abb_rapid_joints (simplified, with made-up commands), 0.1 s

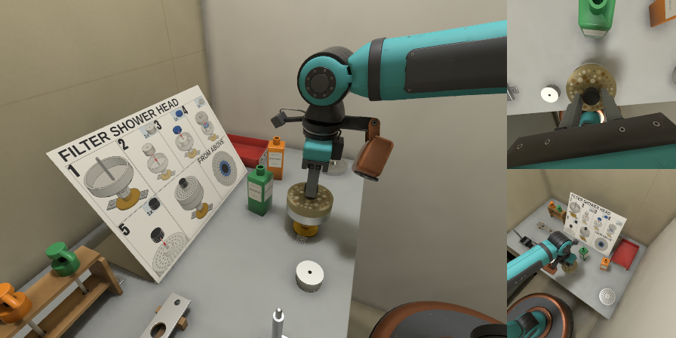R joints 2 -12 115 0 77 165, 527 -19 132, 0 0 -100, 22 -98 0, 35. Camera 430 411 458, 41 -73 -56, -88 -48 -1
MoveAbsJ [2.3,-12.2,114.6,0.0,77.4,165.1], v10, fine, tool0;
g_MoveTo 34.7;

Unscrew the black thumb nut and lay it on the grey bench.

MoveAbsJ [2.2,-12.2,114.6,0.0,77.4,167.1], v10, fine, tool0;
